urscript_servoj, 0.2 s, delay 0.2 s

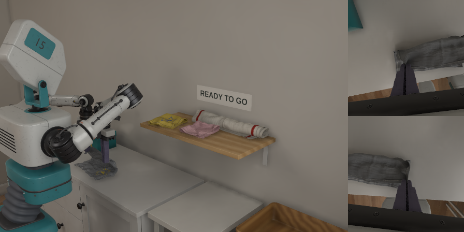R joints 118 7 -115 101 -64 66 87, 379 18 138, -1 1 -100, -8 -100 -1, 2. L joints 92 51 -88 114 -85 95 58, 400 215 134, -6 1 -100, -9 -100 0, 2. Torso joints 305. Base. Camera -529 -1360 839, 68 68 -29, 71 -71 -1
servoj([2.0637, 0.1151, -1.9992, 1.7622, -1.1104, 1.1512, 1.5246]) # right
rq_move(250) # right
servoj([1.6082, 0.8917, -1.5410, 1.9831, -1.4756, 1.6517, 1.0081]) # left
rq_move(251) # left
set_torso([0.305])
set_base([0.000, 0.000, 0.0000])

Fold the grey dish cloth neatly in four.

servoj([2.0567, 0.0997, -1.9884, 1.6522, -1.0819, 1.2094, 1.4739]) # right
rq_move(249) # right
servoj([1.6246, 0.8611, -1.5240, 1.8781, -1.5004, 1.6610, 0.9034]) # left
rq_move(249) # left
set_base([0.000, 0.000, -0.0003])
